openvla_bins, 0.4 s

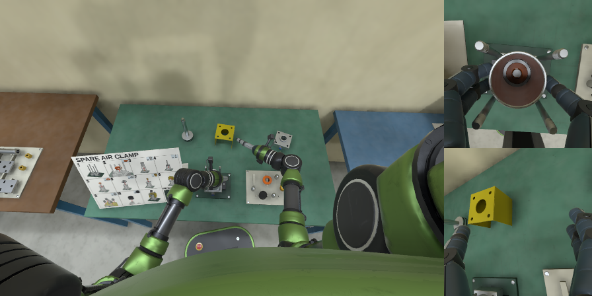R 143 -16 963, -24 -31 92, 91 26 33, 126, tips 0 -74 146, 12 73 147, -12 73 147. L -40 129 907, 0 10 100, 100 4 -1, 62, tips 0 40 145, 12 -39 147, -12 -39 147. Base. Camera 1001, 0 -45 -89

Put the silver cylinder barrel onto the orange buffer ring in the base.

136 142 123 87 139 114 186 128 142 128 128 114 128 128 114 128 128 123 119 128 128 128 140 128 141 130 128 116 130 128 115 130 128 128 128
